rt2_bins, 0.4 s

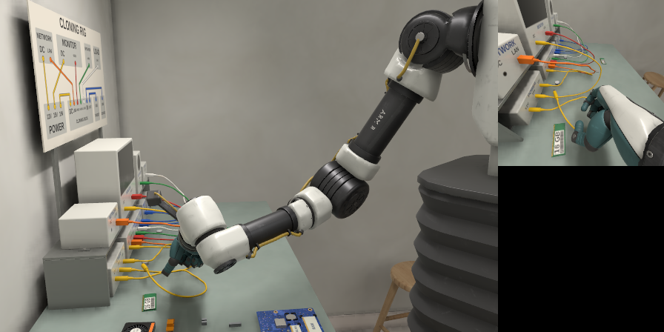R 344 -576 65, 29 -43 -86, -83 -56 0, 11, tips 17 29 106, 17 65 108, 7 44 75, -10 40 66, -22 39 59. Base. Camera 768 135 470, -66 -72 -21, -73 68 0

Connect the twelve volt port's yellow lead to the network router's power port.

0 131 133 103 128 128 116 226 128 128 128 128 128 128 128 128 128 128 128 128 128 128 128 128 128 128
